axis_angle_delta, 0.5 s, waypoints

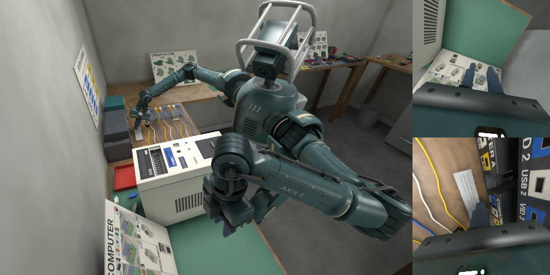R 542 -499 54, 41 -1 -91, 91 -1 41, 0. L 400 390 326, 0 0 -100, -14 99 0, 27. Base. Camera 534 601 759, -30 -74 -60, -93 37 2

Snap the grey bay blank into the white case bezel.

right position: -0.4 0.2 -3.5; rotation: -0.44 0.90 0.03 0.4
left position: 0.0 0.0 0.0
base: 0.0 0.0 0.0
